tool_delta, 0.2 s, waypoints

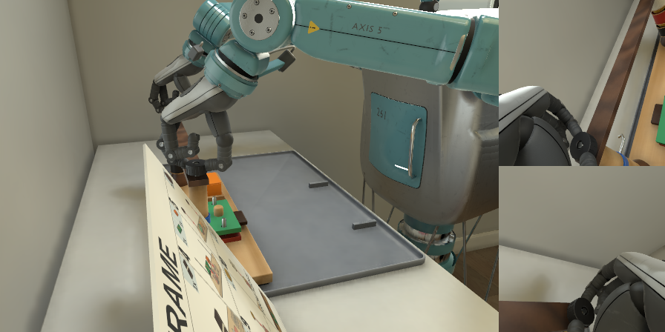R -170 194 790, 0 100 0, -93 0 38, 13, tips 17 27 107, 18 66 109, 6 43 67. L -74 192 461, 0 100 -1, 95 -1 -31, 13, tips 18 -27 106, 17 -66 108, 7 -44 67. Base. Camera 384, 0 37 93, 100 1 0

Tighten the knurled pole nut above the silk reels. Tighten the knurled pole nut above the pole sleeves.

R500499500500499547487t501508497i502490496m500500497 L500499499501499546487t500493498i502510496m500500497 B500500500
